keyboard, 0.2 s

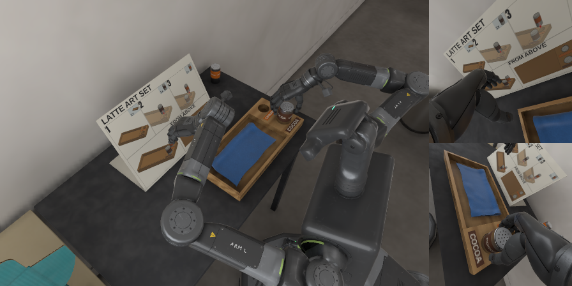R 286 872 836, 0 100 0, -100 0 -8, 68, tips 15 5 124, 21 88 126, 4 88 125, -13 89 121, -28 90 109. L -72 808 634, 0 100 0, 90 0 -44, 80, tips 15 1 124, 21 -94 126, 4 -94 125, -13 -95 122, -28 -96 107. Base. Camera 959, 1 79 61, 100 -1 0

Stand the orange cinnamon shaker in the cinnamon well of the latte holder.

R> r15 z2 thumb 0 -1 0 middle 0 1 0 ring 0 1 0 little 0 1 -1
